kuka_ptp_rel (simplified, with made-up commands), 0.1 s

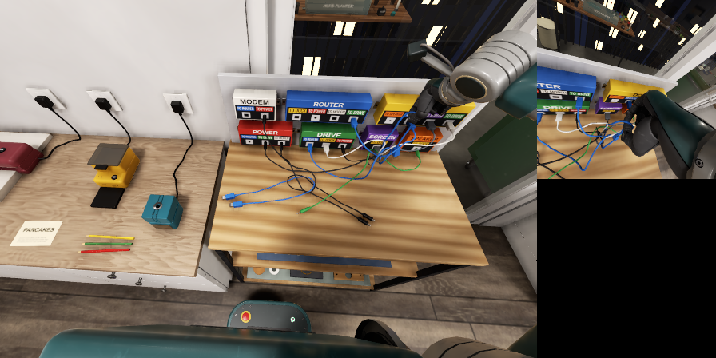R joints 98 73 -95 111 60 -73 76, 554 -324 291, 7 13 -99, 86 -51 -1, 0, tips 16 42 107, 19 51 108, 7 45 63, -10 43 56, -22 42 51. Torso joints 757. Base. Head 3 57. Camera 123 -2 665, 54 3 -84, 5 -100 0

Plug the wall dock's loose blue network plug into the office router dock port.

PTP_REL {A1 0.01, A2 -0.14, A3 0.06, A4 -0.13, A5 0.05, A6 -0.06, A7 -0.02}
GRIP(0.2)
